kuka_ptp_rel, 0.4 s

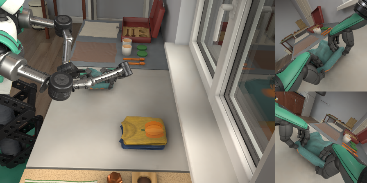R joints 79 30 -70 61 116 -80 -69, 560 -85 20, -20 14 -97, -7 98 16, 29, tips 15 24 124, 21 69 125, 4 67 124, -12 67 122, -28 70 109. L joints 96 -8 -104 87 58 -115 159, 453 -77 19, 24 3 -97, -46 -88 -14, 9, tips 17 -40 120, 20 -62 124, 4 -67 124, -13 -66 122, -28 -67 109. Torso joints 177. Base. Camera 364 -1305 870, 23 78 -58, 97 -24 6

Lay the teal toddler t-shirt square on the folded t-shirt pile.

R: PTP_REL {A1 -0.07, A2 -0.30, A3 0.00, A4 0.30, A5 -0.21, A6 0.33, A7 0.47}
R: GRIP(13.5)
R: SET_thumb({thumb_x 0.4, thumb_y 6.0, thumb_z 0.1})
R: SET_index({index_x 0.0, index_y -6.0, index_z -0.1})
R: SET_middle({middle_x 0.2, middle_y -4.6, middle_z 0.2})
R: SET_ring({ring_x 0.0, ring_y -5.3, ring_z 0.0})
R: SET_little({little_x -0.2, little_y -5.7, little_z -0.2})
L: PTP_REL {A1 0.20, A2 0.76, A3 0.06, A4 0.49, A5 -0.11, A6 0.13, A7 -0.29}
L: GRIP(0.0)
L: SET_thumb({thumb_x 0.4, thumb_y -3.0, thumb_z -0.2})
L: SET_index({index_x 0.1, index_y 2.5, index_z 0.3})
L: SET_middle({middle_x 0.1, middle_y 3.2, middle_z 0.6})
L: SET_ring({ring_x 0.0, ring_y 3.5, ring_z -0.1})
L: SET_little({little_x 0.9, little_y 3.3, little_z 0.0})
